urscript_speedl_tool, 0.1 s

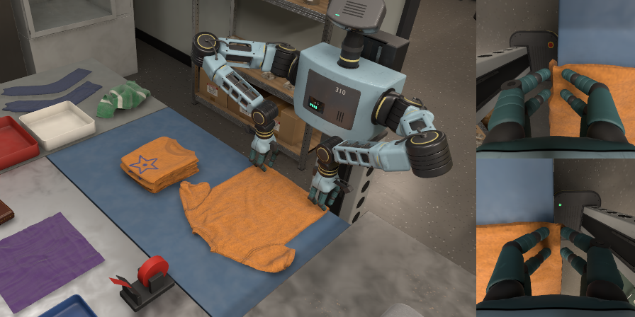R 155 975 1273, 8 99 8, 70 -12 70, 15, tips 19 -16 131, 19 15 131, -19 16 131, -19 -15 131. L 339 975 1088, 8 99 8, -70 12 -70, 15, tips 18 16 131, 19 -15 131, -19 -16 131, -19 15 131. Base. Camera 994, 4 60 80, 100 -7 0

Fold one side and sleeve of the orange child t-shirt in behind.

speedl(in_tool([0.002, 0.010, 0.000, 0.00, 0.00, 0.00]), a=5) # right
rq_move(192) # right
set_thumb([-0.004, -0.025, -0.004]) # right
set_index([0.000, 0.016, -0.001]) # right
set_middle([0.000, 0.000, 0.000]) # right
set_ring([0.000, -0.019, -0.005]) # right
speedl(in_tool([0.000, 0.000, 0.000, 0.00, 0.00, 0.00]), a=5) # left
rq_move(191) # left
set_thumb([0.003, 0.034, -0.006]) # left
set_index([0.000, -0.015, -0.001]) # left
set_middle([0.000, -0.024, -0.002]) # left
set_ring([0.000, 0.023, -0.002]) # left
set_base([0.000, 0.000, 0.00])
